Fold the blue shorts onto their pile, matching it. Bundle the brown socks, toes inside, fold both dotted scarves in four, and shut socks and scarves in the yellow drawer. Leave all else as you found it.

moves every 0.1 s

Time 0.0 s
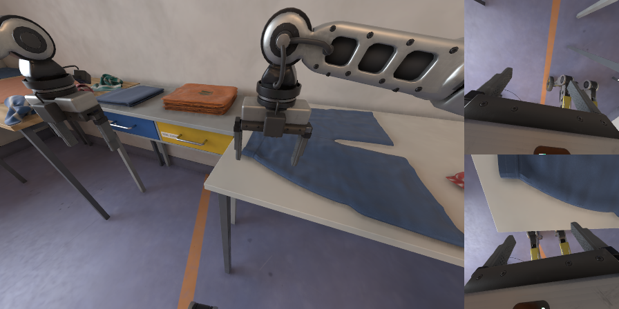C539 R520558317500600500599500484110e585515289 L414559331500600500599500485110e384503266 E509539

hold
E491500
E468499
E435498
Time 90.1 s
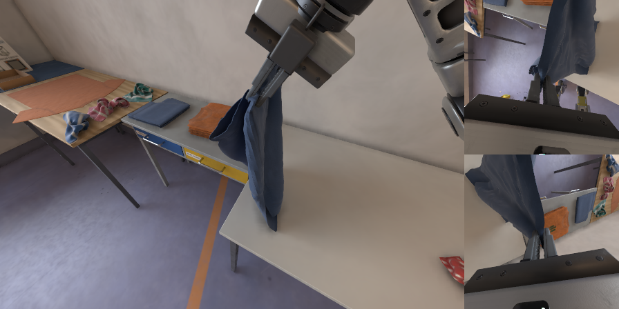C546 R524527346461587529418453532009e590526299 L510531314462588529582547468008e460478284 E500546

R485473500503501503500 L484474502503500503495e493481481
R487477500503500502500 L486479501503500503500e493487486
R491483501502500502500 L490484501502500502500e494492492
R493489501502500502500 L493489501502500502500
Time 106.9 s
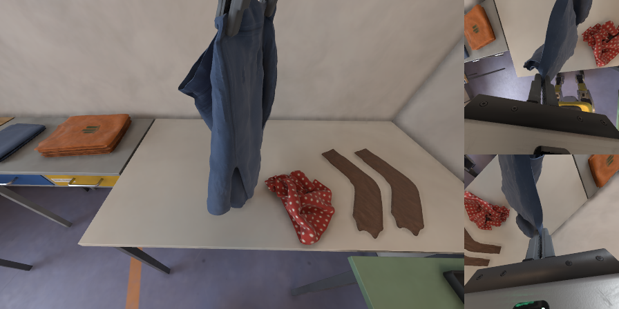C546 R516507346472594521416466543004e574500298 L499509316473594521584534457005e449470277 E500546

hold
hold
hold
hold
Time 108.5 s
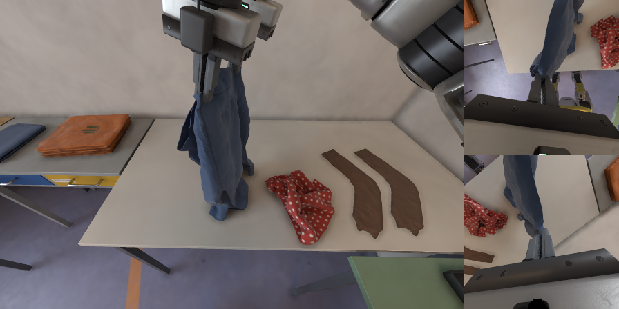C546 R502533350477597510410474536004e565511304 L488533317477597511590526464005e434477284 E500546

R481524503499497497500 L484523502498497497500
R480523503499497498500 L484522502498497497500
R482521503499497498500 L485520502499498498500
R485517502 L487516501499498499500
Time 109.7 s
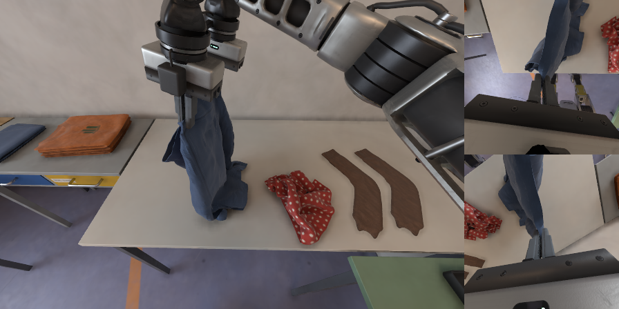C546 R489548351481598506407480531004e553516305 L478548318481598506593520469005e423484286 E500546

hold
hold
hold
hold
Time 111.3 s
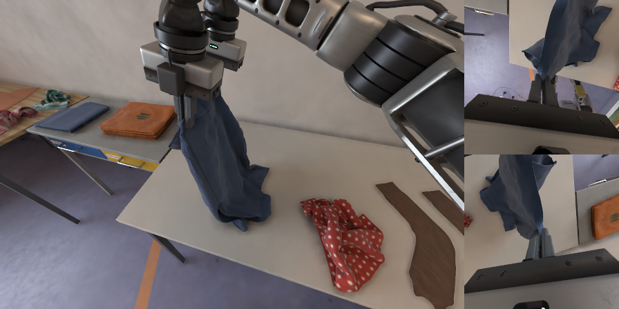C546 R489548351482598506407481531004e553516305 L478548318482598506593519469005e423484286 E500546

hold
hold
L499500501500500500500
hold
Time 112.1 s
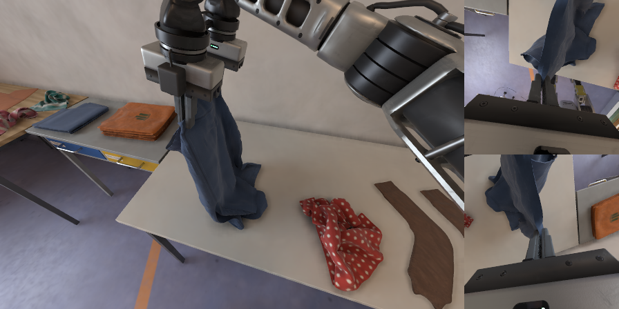C546 R489548351482598506407480531004e553516305 L478548318481598506593520469005e423484286 E500546

hold
hold
hold
hold
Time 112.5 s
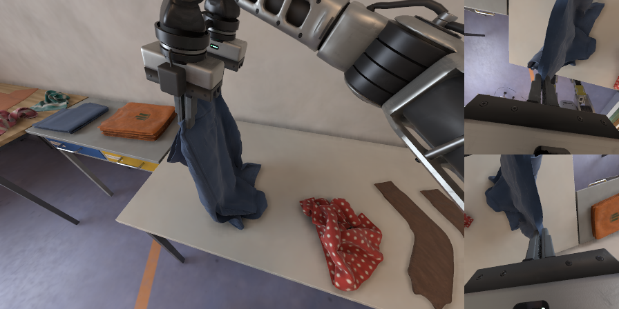C546 R489548351482598506407480531004e553516305 L478548318481598506593520469005e423484286 E500546

hold
hold
hold
hold
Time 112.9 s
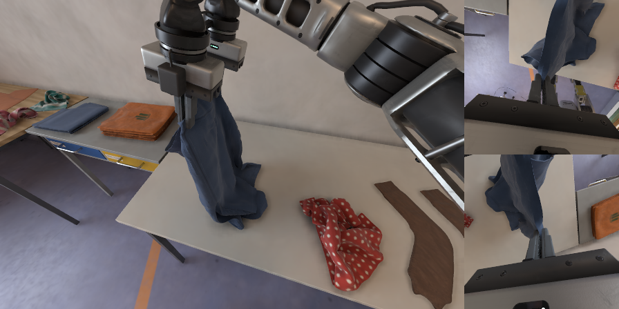C546 R489548351482598506407480531004e553516305 L478548318481598506593520469005e423484286 E500546

hold
hold
hold
hold
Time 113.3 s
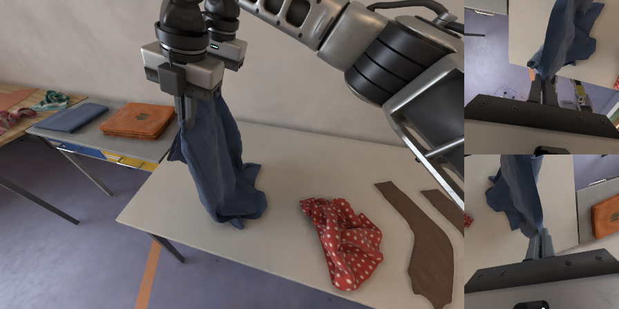C546 R489548351482598506407480531004e553516305 L478548318481598506593520469005e423484286 E500546

hold
R499504499 L499504499
R498510497500500499500 L498510497500500499500
R497517495499501499500 L495517496499501498500
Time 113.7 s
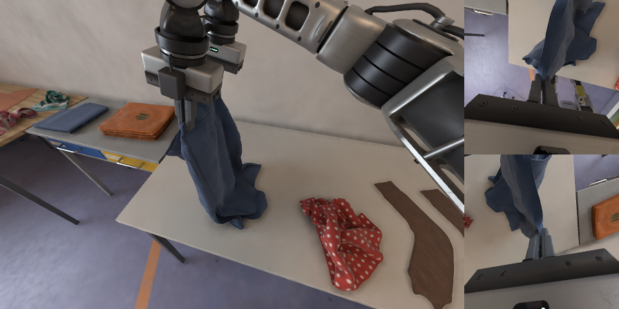C546 R488550351482598506407481531004e553517306 L477550318482598506593519469005e422485286 E500546

R496522494499501499500 L494521495
R495526494500501498500 L493526494499501498500
R494529493500501497500 L493529493500502498500
R493530492499502498500 L492529493500502498500e490509502
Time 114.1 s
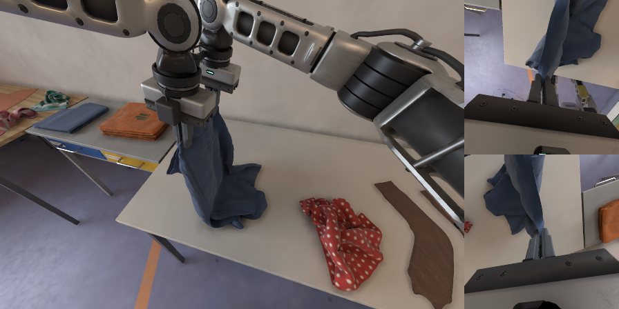C546 R486561348485599506407484533004e553523306 L474561315484599506593517467005e417489288 E500546

R494529492499502498500 L492529492499501498500e491509502
R495529492499501498500 L493529492499501498500e491511503
R494529492499501498500 L493529493499502498500e491513503
R494530492499502498500 L492529493499502497500e490513502
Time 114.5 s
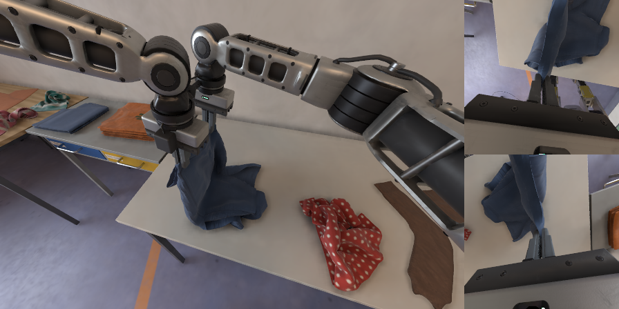C546 R484574345488599505408487536004e552529307 L471574312487599505592514464005e414494289 E500546

R494529492499501498500 L492529493
R495525493500501498500 L493525494499501498500
R496521494500501498500 L495521494499501498500
R497516496 L496515496
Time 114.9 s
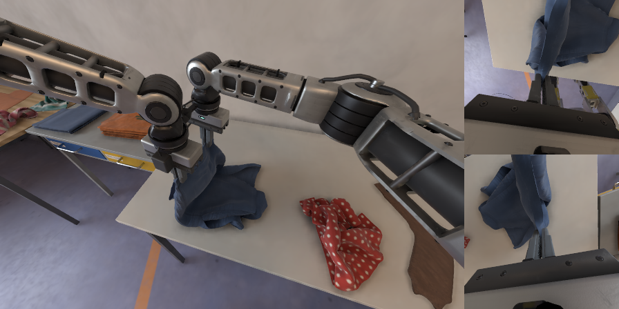C546 R481585342490599504408489538004e551535306 L468585309490599504592511462005e411499290 E500546

R498511498499501499500 L498510498500501499500
L499505499
hold
hold
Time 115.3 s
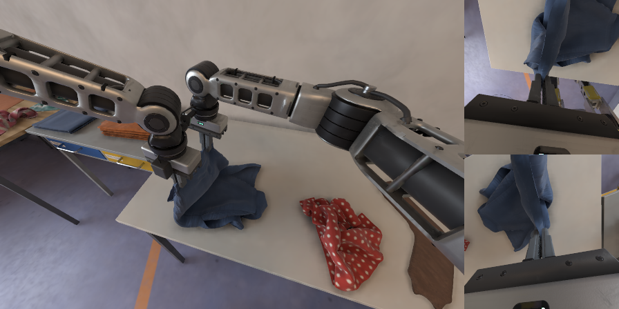C546 R481588341491600504408490539004e550536306 L467588309491600504592510461005e410501291 E500546

hold
R500500500
hold
R502500500 L501500500 B500500501
R502500499 B500500503
R502500499 L502500499 B501500505
R503500499500501500500 L502500499500501500500 B502500507
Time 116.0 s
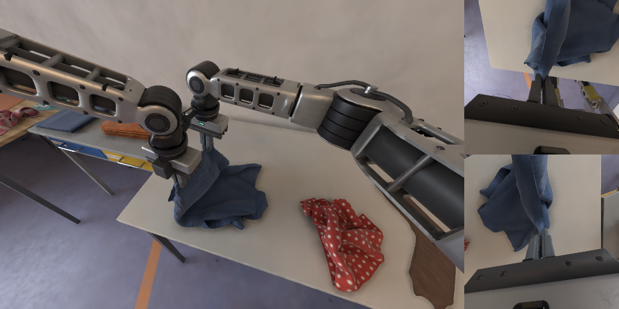C546 R481588341491600504408490539004e550537306 L468588309491599504592510461005e410501291 E500546

R505500499e505498501 L503500499 B502500509
R506500499500501500500e506497501 L504500499500502499500 B502500511
R507500498500502500500e507498501 L505499499 B502500513
R508500498 L506500499500502500500 B503500514
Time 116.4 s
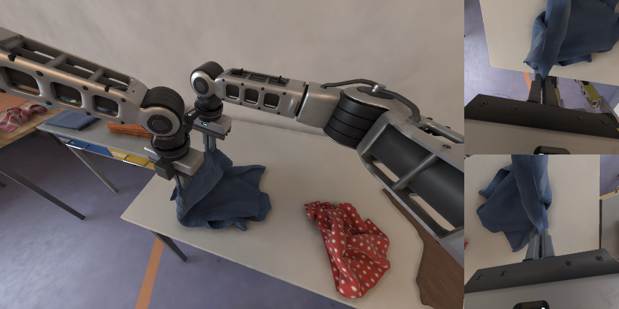C546 R484588340491599504409490541004e554536306 L469588308491600504591510459005e411501292 E500546

R510500499500502499500 L508500500500502500500 B503500515
R511500499500503499500 L509500500500503500500 B503500516
R512500498500503500500 L509499499499503499500 B503500517
R513500497500503500500 L509499499499503499500 B504500517
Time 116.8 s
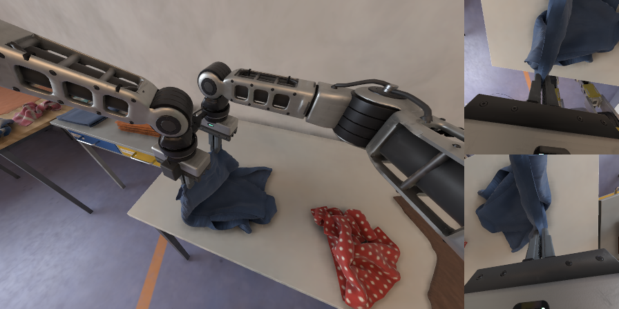C546 R488588340491600505411490544004e559536306 L473588308491600504589510456005e415501293 E500546

R514500498500503500500 L510500500500503500500 B504500517
R514500498499503500500 L511501500500503500500 B503500517
R514500497499503500500 L511500499500503500500 B503500517
R513500497500503499500 L510499499500503500500 B503500516
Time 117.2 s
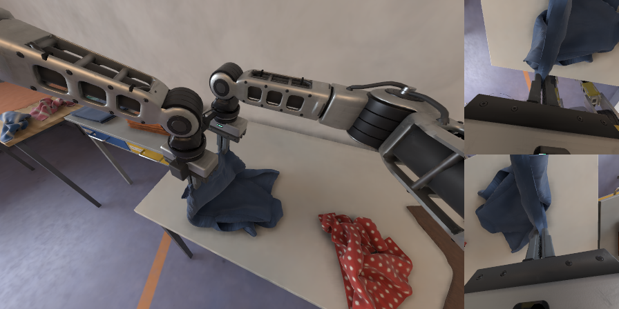C546 R494588339491599505413490548004e565537306 L477588308491600505587510451005e418501295 E500546

R513500498500503499500 L509500500500503500500 B503500515
R513500498500503500500 L509500500500503499500e509498502 B503500514
R512500498500503500500 L509499499500503499500 B503500512
R511500498500503500500 L509499500500503500500 B502500510
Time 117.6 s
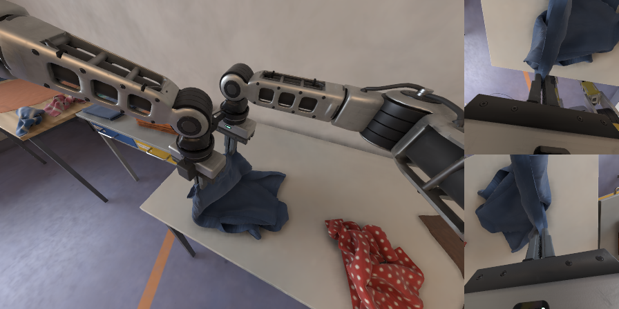C546 R500588338492600505415490553004e570537305 L481588308492600505585510447005e422500297 E500546

R510500498 L508500500500502500500 B501500509
R509499498500502500500 L506500500500502499500 B501500507
R507499499 L505500500 B501500505
R505500500500501499500 L505500500500501500500
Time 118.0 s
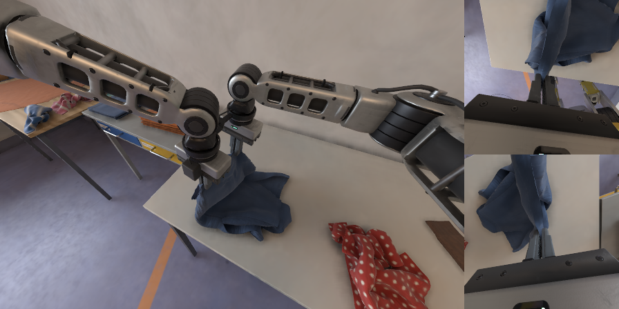C546 R504588337492599506417490555004e574537304 L484588308492600506583510445005e424501298 E500546

R505501500 L504500500500501500500
R504500500500501500500 L503500500500501500500
R503500500 L502500500
hold
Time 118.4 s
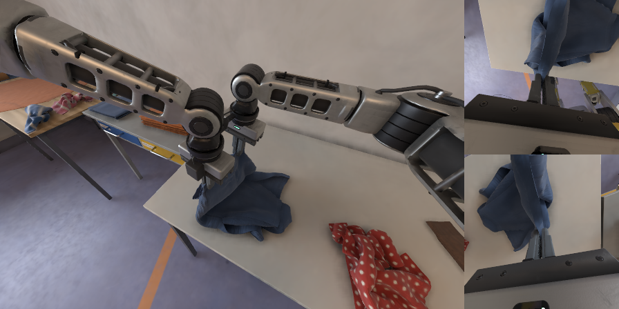C546 R505588337492599506418490556004e575537304 L486588308492599506582510444005e426501298 E500546

hold
hold
hold
hold
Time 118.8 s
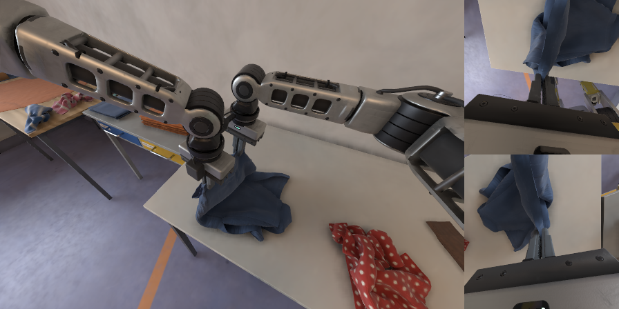C546 R506588337492600506418490556004e575537304 L486588308492599506582510444005e426501298 E500546

hold
hold
hold
hold
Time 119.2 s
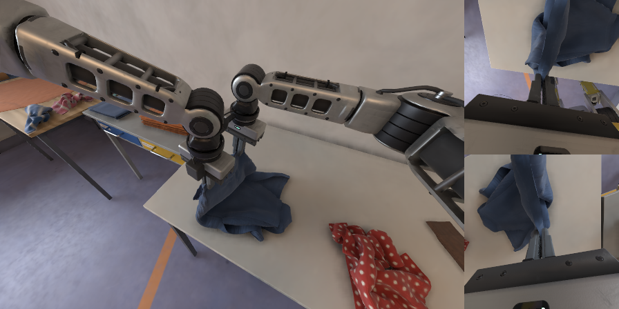C546 R505588337492600506418490556004e575537304 L486588308492599506582510444005e426501298 E500546

hold
hold
hold
hold
hold
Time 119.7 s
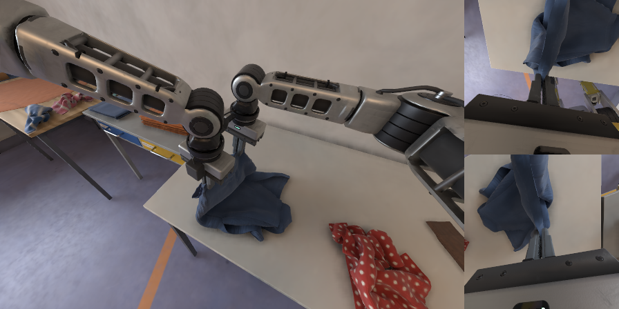C546 R505588337492600506418490556004e575537304 L486588308492599506582510444005e426501298 E500546

hold
hold
hold
hold
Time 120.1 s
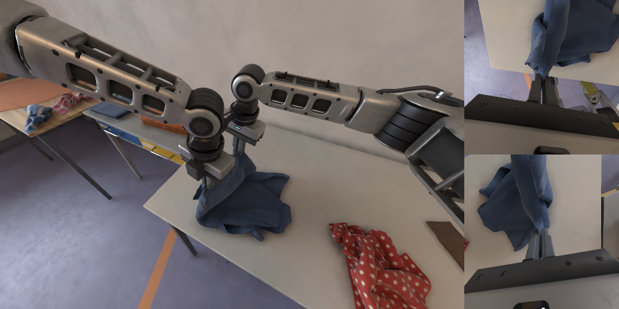C546 R505588337492600506418490556004e575537304 L486588308492599506582510444005e426501298 E500546

hold
R501500500
R502500500 L501500501 B500500502
R502500501 L502500501 B499500505
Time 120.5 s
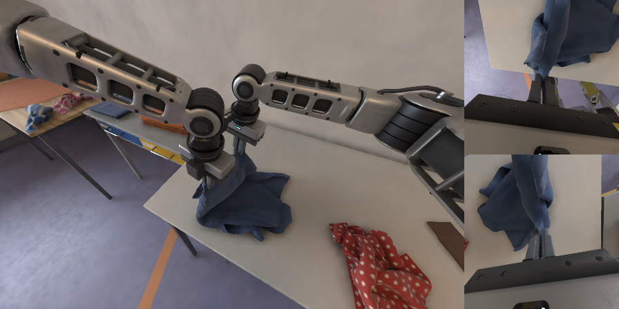C546 R506588337492599506418490556004e576537304 L486588308492599506582510444005e426501298 E500546

R502500501500501500500 L502500501500501500500 B499500508
R504500501 L503499502 B498500511
R506500502500502500500 L505500503500502500500 B498500513
R508500502 L506500503 B498500515
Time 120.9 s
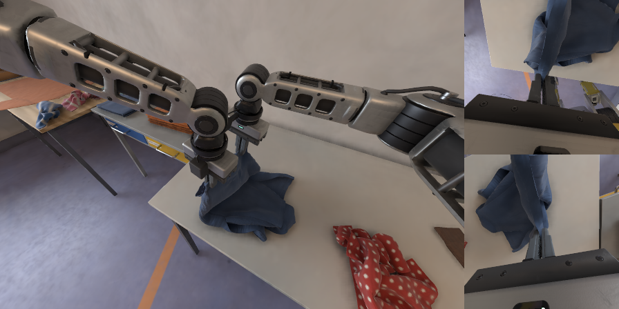C546 R508588338492599506419490558004e577538303 L487588309492599506581510442005e428501299 E500546

R510500501500502499500 L507500503500502499500 B498500517
R512500502500503499500 L509499504500503499500 B497500519
R513500502500503500500 L510499504500504500500 B497500520
R515499501500503500500 L512500504500504500500 B497500521
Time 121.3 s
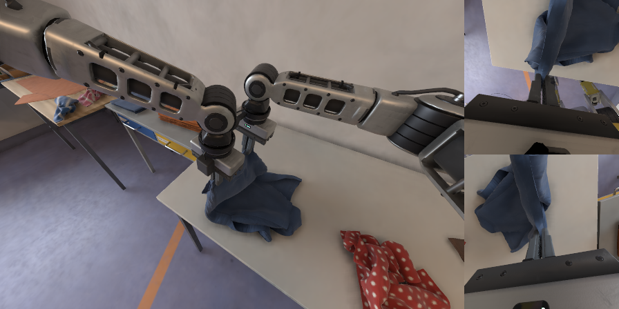C546 R513588339492599507422490561004e581538302 L491588311492599507578510438005e431502301 E500546

R516500501500504500500 L512500504500503500500 B497500522
R517500501499504500500 L513500504500504500500 B496500523
R518500501499504500500 L513500504500504499500 B496500524
R518500501500504499500 L514500504500504499500 B497500524
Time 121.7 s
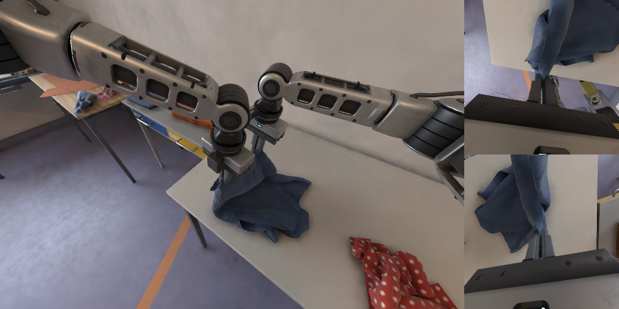C546 R521588339492600506426490566004e587538299 L497588313493599507574510434005e436504302 E500546

R518500500500504499500 L515499504500504500500 B497500523
R519500500500505500500 L515500504500505500500 B497500522
R519500499500505500500 L515500503500504500500 B497500521
R518500499500504500500 L514499502500504500500e513500501 B497500520
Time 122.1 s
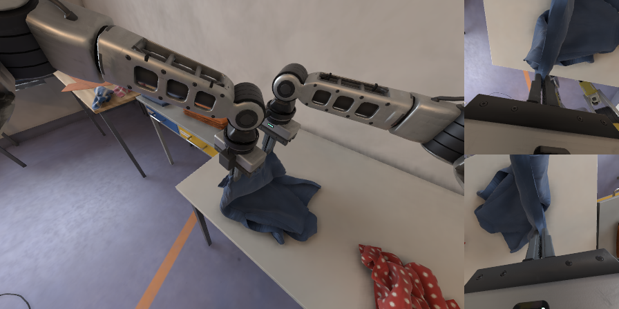C546 R529588339493600507430490571004e593538296 L504588314493599508570511429005e441505303 E500546

R517500499500504500500 L513500502500504499500e513501501 B497500518
R516500498500504500500 L513500502500504499500e511502501 B498500517
R515500498500503500500 L512500501499504500500 B498500515
R513500498500503500500 L511500501499503500500 B498500512
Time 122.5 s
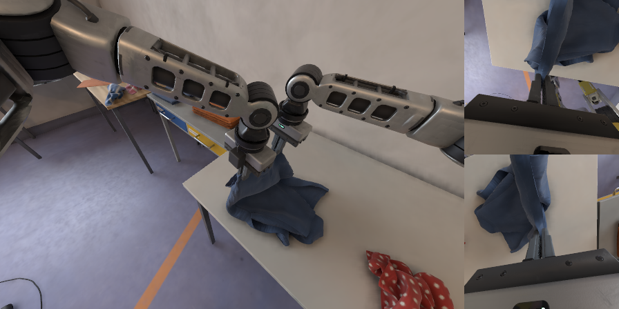C546 R536588338493599508434490575004e598538293 L509588315493599507565510425005e446506303 E500546

R512500498499503499500 L510500500500502500500 B498500509
R511500498499502499500 L508499500500502500500 B499500507
R508500498500502500500 L506499500500502499500 B500500505
R506500498 L505500500500502499500
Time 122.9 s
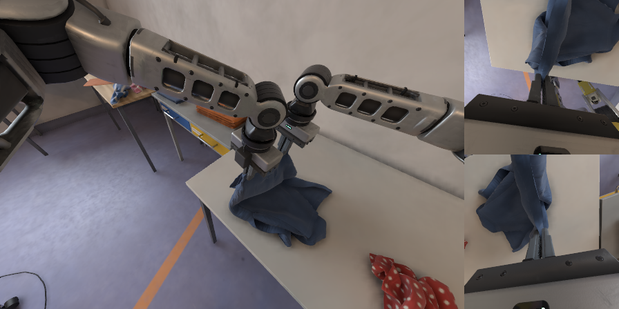C546 R539588337494599508437490577004e601538291 L512588315494600508563510423005e449507303 E500546

R505500498500501500500 L504500499
R504500499 L504500499
R502500499
L500500500500501500500
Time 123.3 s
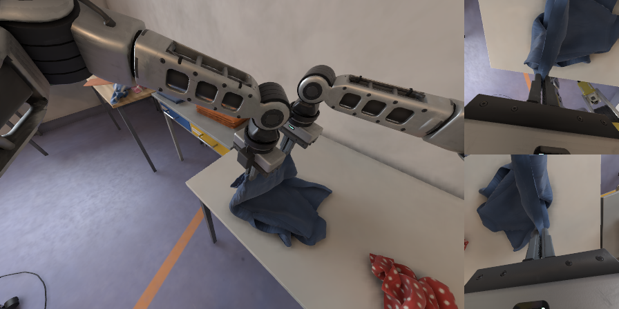C546 R541588337494599508438490578004e603538290 L513588315494599508562510422005e450507303 E500546

hold
hold
hold
hold
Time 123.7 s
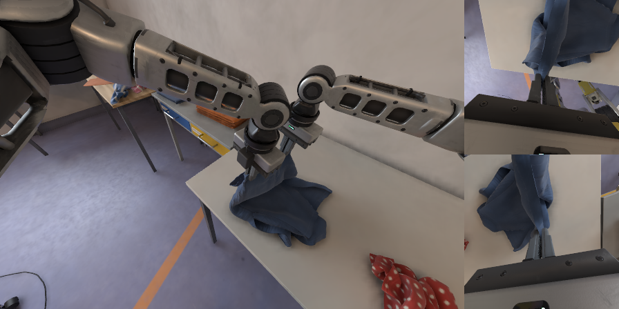C546 R541588337494599508438490578004e603538290 L513588315494599508562510422005e450507303 E500546

hold
hold
R498503502 L498503502
R496506506501500500500 L496506505
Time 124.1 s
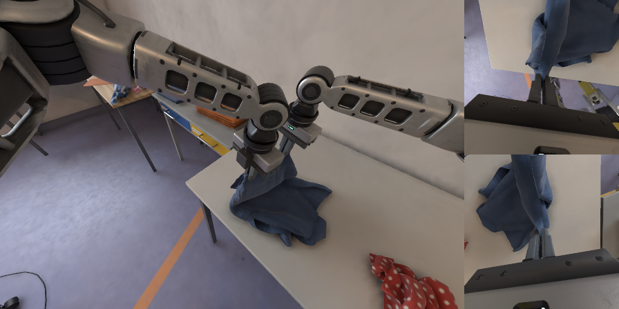C546 R540589338494599508438490578004e602538291 L513589316494599509562510422005e450507303 E500546

R493510510501499501500 L493510509501499501500
R490513512502499502500 L491513512502499502500
R489516515502499502500 L490516514502499502500
R488518517502499502500 L489517516502499502500
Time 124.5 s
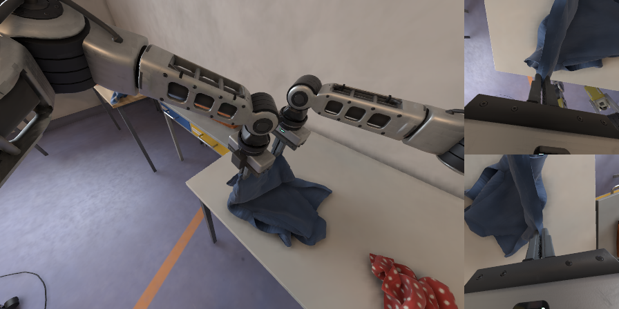C546 R536595343491599510437486576004e599541293 L509595321491599511562514423005e449510304 E500546

R488519517503499502500 L489518517502498502500
R489518517503499501500 L490518516502498502500
R490518517503499502500 L490518516503499502500
R490518518503499502500 L491518516502499501500
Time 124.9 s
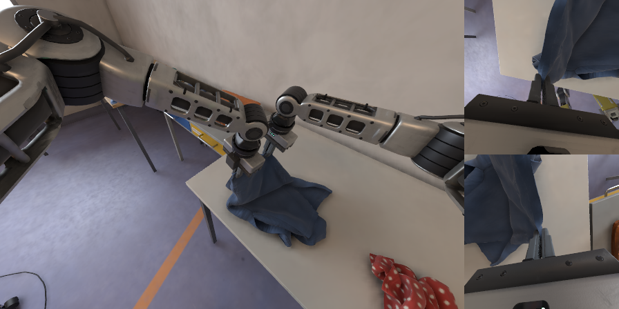C546 R532602350489598514436482575004e593545295 L505602327488598514563518425005e449515305 E500546

R490519517502499502500 L491519516502498501500e504510502
R490518518502498501500 L491519516502498502500
R491518518502498501500 L493518516502499502500
R492518518502498502500 L493518516502498501500
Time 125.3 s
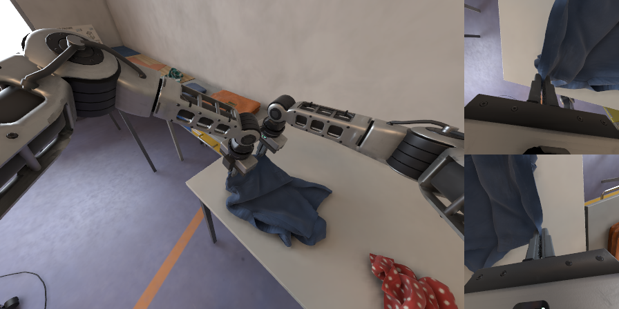C546 R528610358486598516435479573004e586549298 L501610334485598516564522426005e450520306 E500546

R493519518502498502500 L494518517502498501500
R493519519502498502500 L494519518502498502500
R493518519503498501500 L495519517502498502500
R494518519503498501500 L496518517502498501500
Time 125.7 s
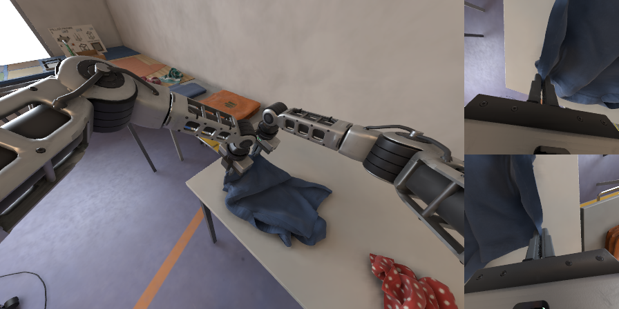C546 R524619367483597518433475570004e578553300 L499619343482597518566525429005e452527306 E500546

R495518520502498502500 L496518518502498501500
R495518520502498502500 L496519518502498502500e507526499
R496516518 L497517516502498502500e507524498
R497514515502499501500 L498514513e507515497
